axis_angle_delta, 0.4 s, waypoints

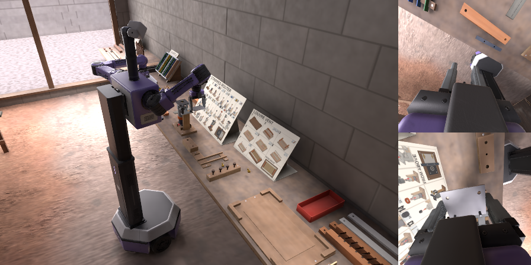R 455 -73 248, -2 -10 -99, -99 15 0, 89. L 328 500 254, 0 0 -100, 17 -98 0, 34. Base. Camera -543 -1534 1131, 48 70 -52, 82 -57 -1

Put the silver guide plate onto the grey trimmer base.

right position: -2.1 10.4 3.5; rotation: 0.99 -0.12 0.04 5.0; gripper: 7.9
left position: 0.0 0.0 0.0
base: 0.0 0.0 0.0
